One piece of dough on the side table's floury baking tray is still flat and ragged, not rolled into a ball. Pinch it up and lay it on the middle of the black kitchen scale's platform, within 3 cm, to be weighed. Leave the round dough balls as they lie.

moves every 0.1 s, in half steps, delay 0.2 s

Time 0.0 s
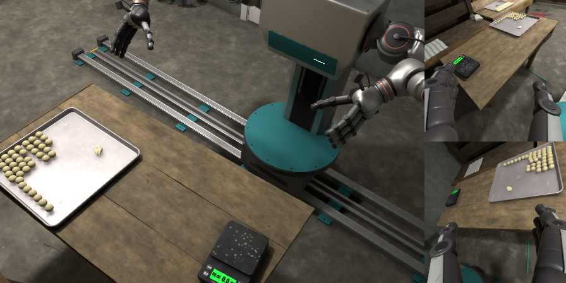C548 R439691522491552415416542534126t500425645i523574647m500574647r477574647e481700634 L579678428417553483492519598126t500576645i523426647m500426647r477426647e710652429

hold
Ri500503499r500503499
Ri500511495r500511495
Ri500517491r500517491
Ri500520489r500520489
Ri500514491r500514491
Ri500513490r500513490
Ri500506495r500506495
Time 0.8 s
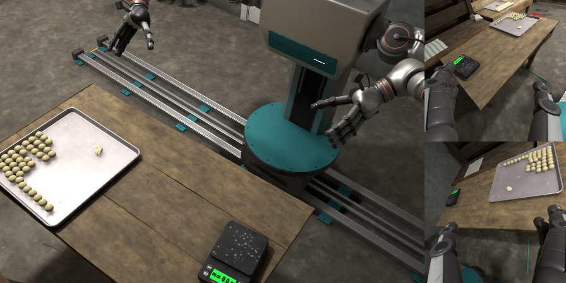C548 R439691522491552415416542534126t500425645i523592637m500574647r477592637e481700634 L579678428417553483492519598126t500576645i523426647m500426647r477426647e710652429

Ri500509492r500509492
Rt500501500i500506494r500506494
R495506487501500501500t500506500m500494500
R489514468506498503500t500512500m500489500
R480520448510498507500t500512500m500489500
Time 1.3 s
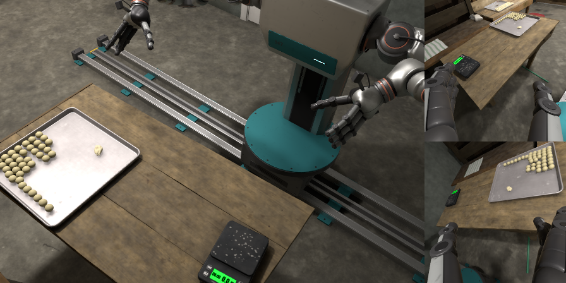C548 R439691521491552415416542534126t500425645i523600632m500574647r477600632e481700634 L579678428417553483492519598126t500576645i523426647m500426647r477426647e710652429

R475526433512498508500t500510499m500490499
R477526437512498508500t500508499m500489499
R481522450509498508500t500506500m500489500
R485518458507500507500t500506500m500488500
R485518461506500505500t500506500m500487500e464428474
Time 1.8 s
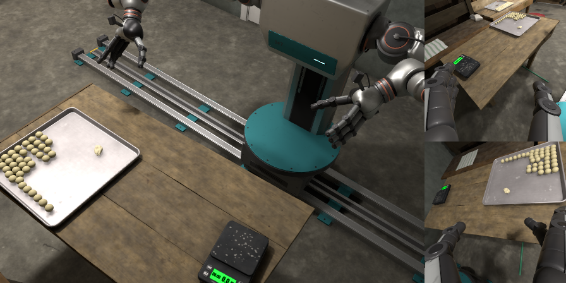C548 R433697507490560420413533536099t500440645i523598633m500556646r477598633e468686629 L579679427417553483492519598126t500576645i523426647m500426647r477426647e710652429

R485516464506500505500t500507500m500488500e472474468
R485516467506500505500t500508500m500488500e480532460
R488518464506498505500t500509500m500488500e483558451
R488518464507498504500t500509500m500495500
R483524454509500505500t500509500m500495500
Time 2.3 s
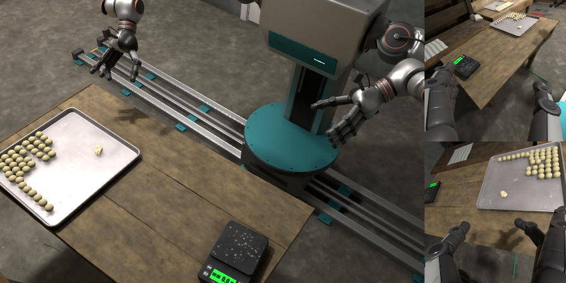C548 R429702497487564424411526537073t500448645i523598633m500539647r477598633e460677621 L579678428417553483492519598126t500576645i523426647m500426647r477426647e710652429

R477532437512500508500t500509500
R475540427514498511500t500509500
R475542427514498511500t500510500
R475544430514498511500t500507499i500503497m500487498r500503497
R474548431514498511500t500501500i500505496m500499500r500505496
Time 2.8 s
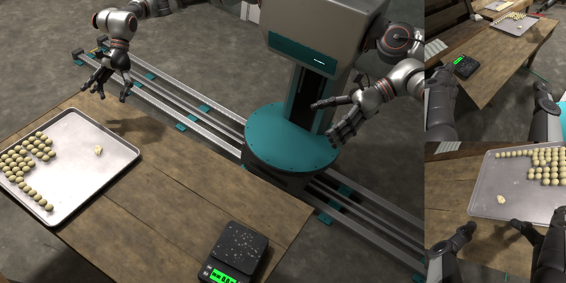C548 R424711481484570431409517537055t500460645i523598633m500533647r477598633e455692601 L579679428417553483492519598126t500576645i523426647m500426647r477426647e710652429

R474554434514498511500t500503500m500498500
R477556437512498511500t500502500m500506501
R480554445510500510500
R483550457507500507500
R488542469504500504500
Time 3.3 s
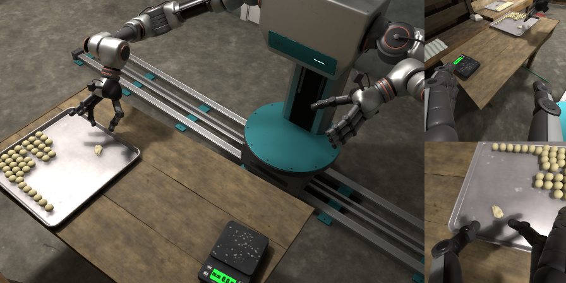C548 R417725463480577439407504536047t500465645i523601630m500530647r477601630e453698578 L579678428417553483492519598126t500576645i523426647m500426647r477426647e710652429

R494532480
R495520490
hold
hold
Ri500501499m500499500
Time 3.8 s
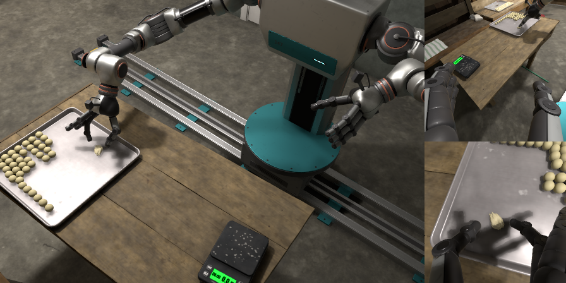C548 R414733457478578442407500536048t500466645i523602630m500532647r477602630e454701568 L579678428417553483492519598126t500576645i523426647m500426647r477426647e710652429

R499502499t500501500m500498500r500501499
R497506497i500500499r500500499
R498510496t500503500i500501499m500498500r500501499
R497512497t500501500i500501499m500498500r500501499
R496510496t500502500i500502498r500502498
R496510496i500503497m500498500
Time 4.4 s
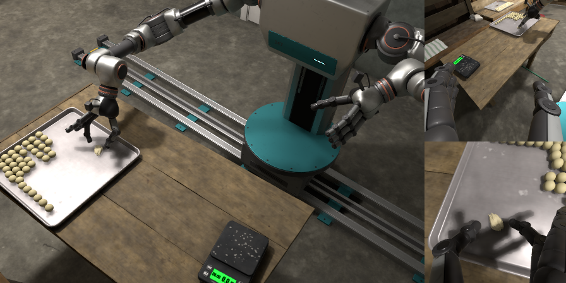C548 R414734456478578442407500536046t500467645i523600632m500530647r477600632e455701568 L579678428417553483492519598126t500576645i523426647m500426647r477426647e710652429

R498510496t500502500i500504496m500499500r500504497
R498510496i500504496
R497510497i500503498
R499510499r500501499
R500510500i500504496
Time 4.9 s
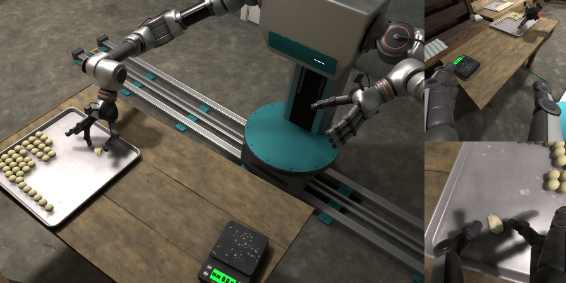C548 R413737455478578442407500536042t500469645i523599632m500529647r477601630e455702566 L579678428417553483492519598126t500576645i523426647m500426647r477426647e710652429

R500510500i500502498
R500510500
R500510500
R500510500
R500514500
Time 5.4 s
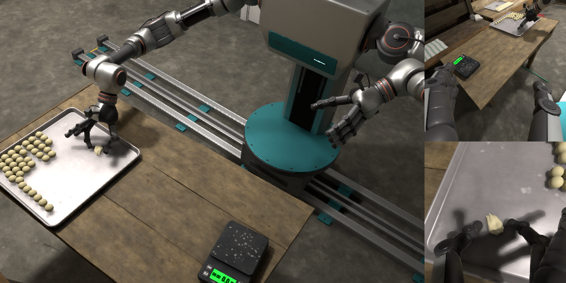C548 R413740455478578442407500536042t500469645i523602629m500529647r477602629e456703566 L579678428417553483492519598126t500576645i523426647m500426647r477426647e710652429

R500500500m500501500
hold
hold
hold
hold
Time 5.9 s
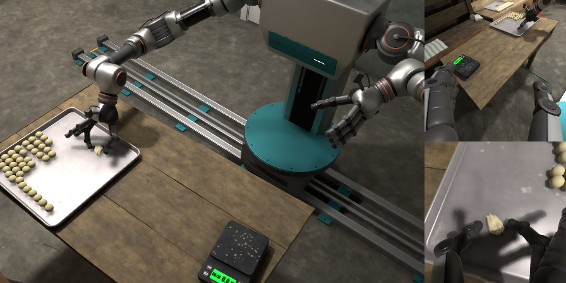C548 R413740455478578442407500536042t500469645i523603629m500529647r477602629e456703566 L579679428417553483492519598126t500576645i523426647m500426647r477426647e710652429

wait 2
Rt500503500m500497500
R500500500t500505500m500495500
Rm500495500
Rt500505500m500495500
Rt500505500m500495500
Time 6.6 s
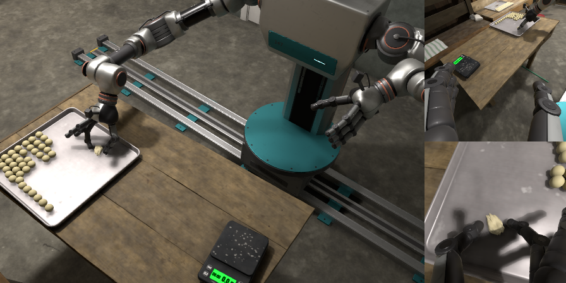C548 R413740455478578442407500536037t500472645i523603629m500526647r477602629e456703566 L579678428417553483492519598126t500576645i523426647m500426647r477426647e710652429

Rt500505500m500495500
Rt500505500m500495500
Rt500505500m500495500
Rt500505500m500495500
Rt500505500m500495500
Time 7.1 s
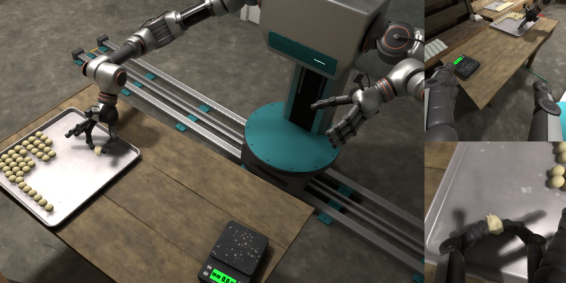C548 R413740455478578442407500536024t500478645i523603629m500520647r477602629e456703566 L579678428417553483492519598126t500576645i523426647m500426647r477426647e710652429

Rt500505500m500495500
Rt500505500m500494500
Rt500505500m500494500
Rt500506500m500494500
Rt500506499m500493499
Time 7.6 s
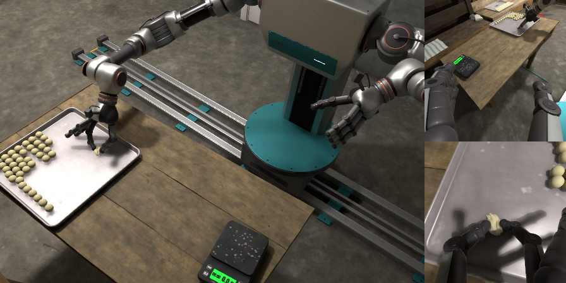C548 R413740455478578442407500536013t500483645i523603629m500514647r477602629e456703566 L579678428417553483492519598126t500576645i523426647m500426647r477426647e710652429

R500500500501500501500t500507499m500492499
Rt500507499m500492498
Rm500492499
R500502500t500503499m500494498
Ri500498502r500498501
Rt500503499i500497502m500494498r500498502
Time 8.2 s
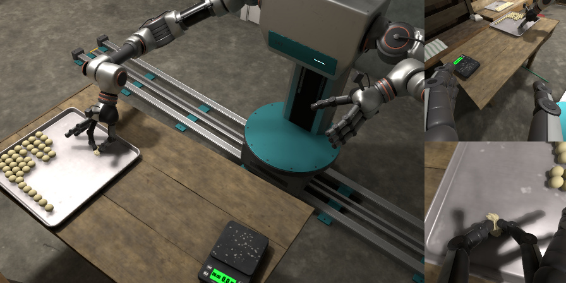C548 R413740455477578442407500536004t500488646i523603629m500510648r477602629e456703566 L579678428417553483492519598126t500576645i523426647m500426647r477426647e710652429

Ri500497503m500494498r500498502
R500500500r500498502
R500496500r500499501
R500492500
R500482500i500500499
R500472500
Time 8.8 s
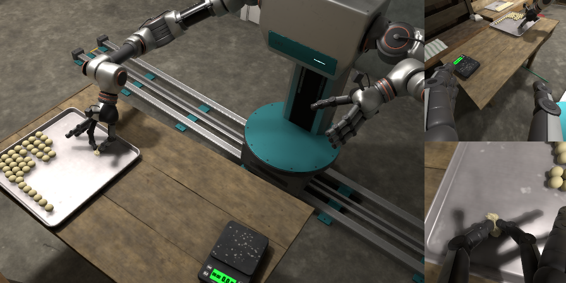C548 R413739455477578442407499536003t500488646i523600632m500508648r477600632e456703566 L579678428417553483492519598126t500576645i523426647m500426647r477426647e710652429

R500464500
R499464499
R499478499
hold
hold
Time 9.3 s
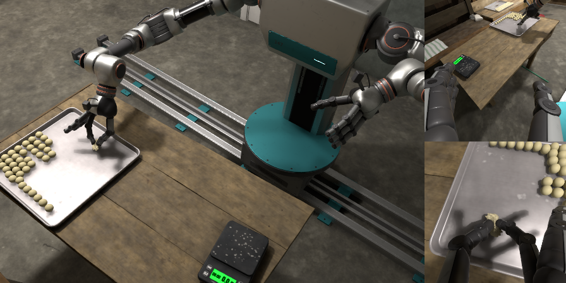C548 R413732455477578442407499536002t500488646i523596635m500508648r477600631e454700566 L579678428417553483492519598126t500576645i523426647m500426647r477426647e710652429

hold
R518490487
R536478473500498500500
R550474462500494500500
R559474451499490499500
R570474443497488500500
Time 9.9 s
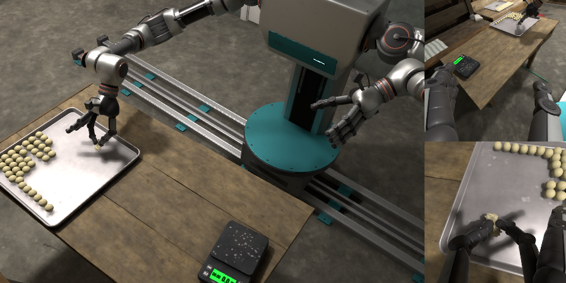C548 R417729452477578442407500536002t500489646i523596635m500508648r477600631e454699564 L579678428417553483492519598126t500576645i523426647m500426647r477426647e710652429

R580478438499488501500
R583478435499488501500e515506443
R584482434499488499500
R583484432499488499500
R583486432497488500500
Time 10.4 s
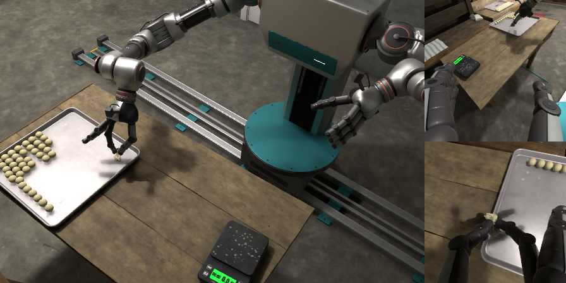C548 R437722437483577439403499526001t500489646i523596635m500508648r477600631e456699552 L579678428417553483492519598126t500576645i523426647m500426647r477426647e710652429

R584488434497488500500
R584488434497488500500
R584490434500488500500
R584492434499488501500e535500434
R584494434497488500500e541502437
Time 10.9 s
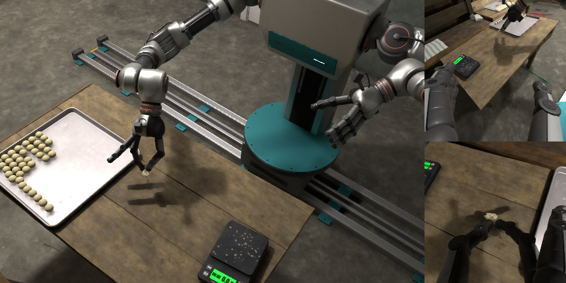C548 R460719418490576436401500515001t500489646i523596635m500508648r477600631e462699535 L579678428417553483492519598126t500576645i523426647m500426647r477426647e710652429

R584496434497488500500e541496437
R584498434497488500500e543492436
R584500434497488500500e548492438
R584502434497488500500e550488438
R584504434497488500500e555488439
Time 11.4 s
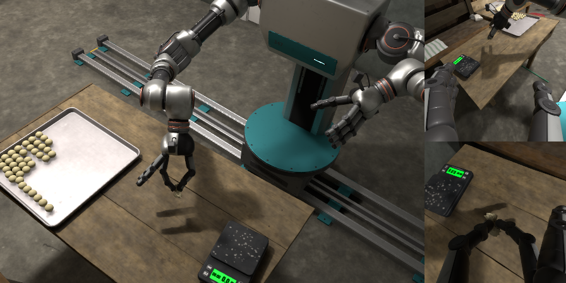C548 R483717400498575434400500504001t500489646i523596635m500507648r477600631e473697518 L579679428417553483492519598126t500576645i523426647m500426647r477426647e710652429

R583508435499488501500e559486440
R583512435499488501500e565486443
R583518435497488500500
R582524437497490500500
R568530446497492500500
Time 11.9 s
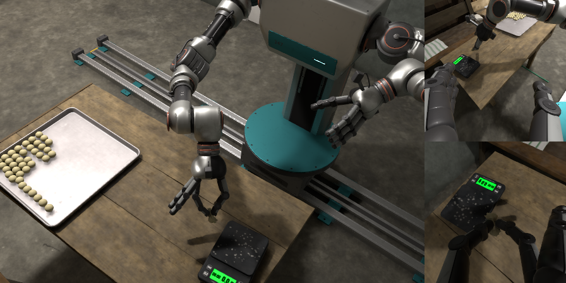C548 R506719382505575434400499492001t500489646i523596635m500507648r477600631e489693501 L579678428417553483492519598126t500576645i523426647m500426647r477426647e710652429

R554536457
R536540471
R522540482
R510530493
R501520499
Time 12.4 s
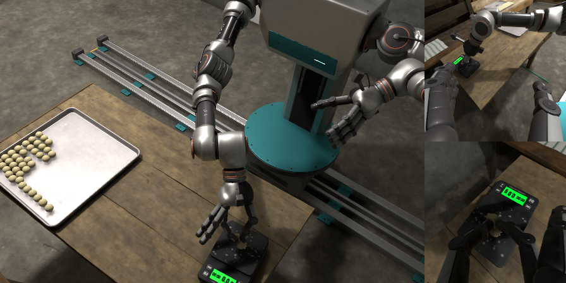C548 R523728369509574433401500486001t500489646i523596635m500507648r477600631e506689490 L579678428417553483492519598126t500576645i523426647m500426647r477426647e710652429

hold
hold
hold
hold
Rt500502499i500502498m500498498
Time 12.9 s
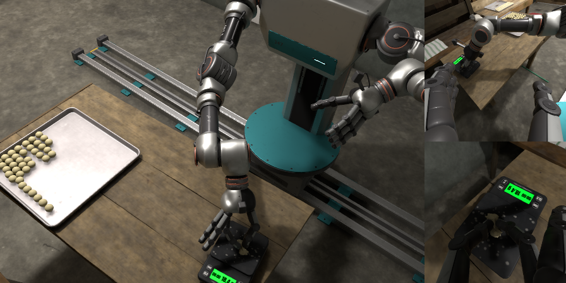C548 R525732368509574433401499486001t500489646i523596635m500507648r477600631e508690490 L579678428417553483492519598126t500576645i523426647m500426647r477426647e710652429

Rt500495499m500505499r500501499
Rt500488499i500503498m500514499r500502498
Rt500486499m500516499
Rm500513500r500503497
Rt500493500i500504497
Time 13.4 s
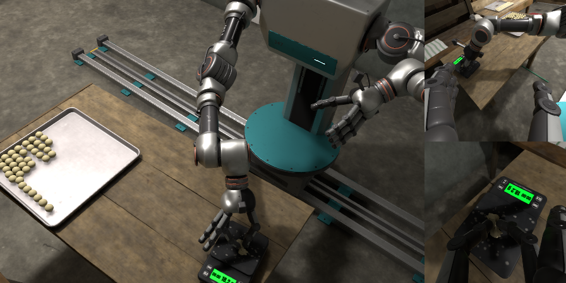C548 R525732368509574433401499486008t500486645i523594636m500511647r477600631e508690490 L579678428417553483492519598126t500576645i523426647m500426647r477426647e710652429

Ri500504497
Ri500504497
R500494500t500495500i500504496m500505500
R500482500t500489500m500511500
R499464504t500489500m500511500
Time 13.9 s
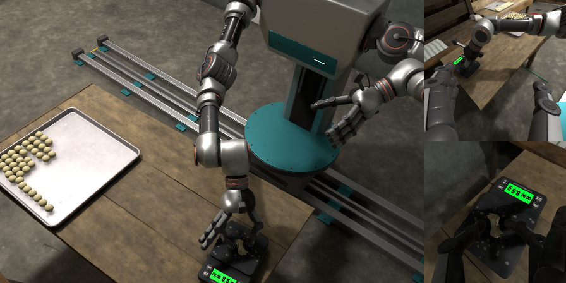C548 R525732368509574433401499486031t500475645i523599632m500524647r477600631e508690490 L579678428417553483492519598126t500576645i523426647m500426647r477426647e710652429

R499448513
R496434524
R495422534e461496515
R493420540
R493426543
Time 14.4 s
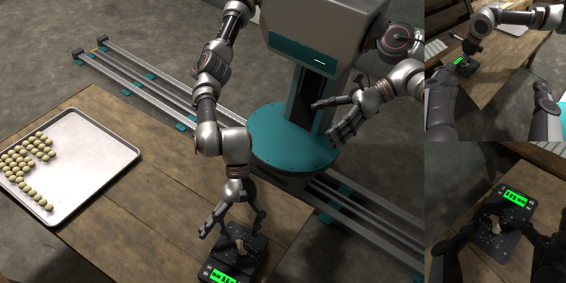C548 R524721371509573433401499486053t500464645i523602629m500535647r477600631e502688491 L579678428417553483492519598126t500576645i523426647m500426647r477426647e710652429

R494436541
R497450535
R498468526
R498486511
hold
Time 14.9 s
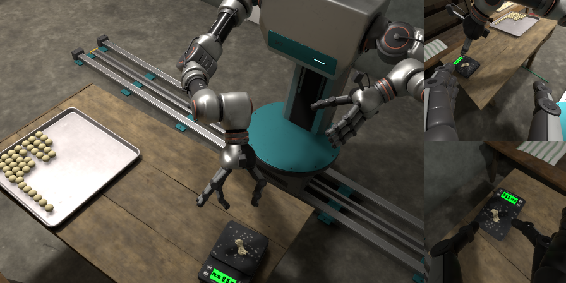C548 R523703381509573433401499486054t500463645i523602629m500535647r477600631e492686496 L579678428417553483492519598126t500576645i523426647m500426647r477426647e710652429

hold
hold
hold
hold
hold
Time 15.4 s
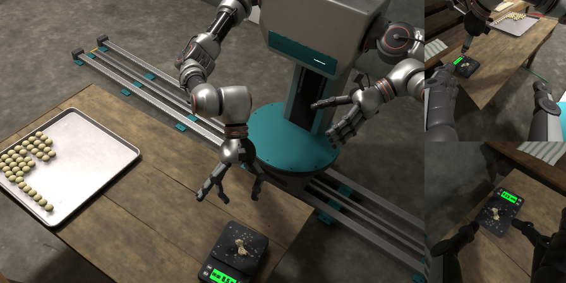C548 R522701383509574433401499486054t500463645i523602629m500535647r477600631e491686496 L579678428417553483492519598126t500576645i523426647m500426647r477426647e710652429

hold
hold
hold
hold
hold
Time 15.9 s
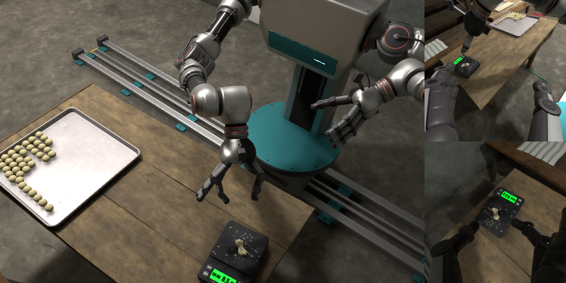C548 R522701383509574433401499486054t500463645i523602629m500535647r477600631e491686496 L579678428417553483492519598126t500576645i523426647m500426647r477426647e710652429

done
